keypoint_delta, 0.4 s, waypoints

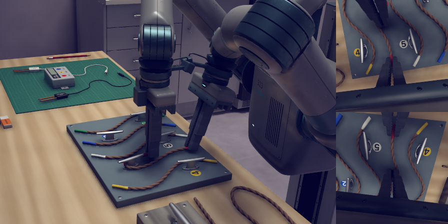R -13 513 928, 0 100 0, 40 1 -92, 6. L 84 522 983, -26 96 -13, -42 1 91, 7. Camera 553, 2 41 91, 100 -5 0

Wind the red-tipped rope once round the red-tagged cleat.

R513500443518500494486500504 L476499491500499491495499503
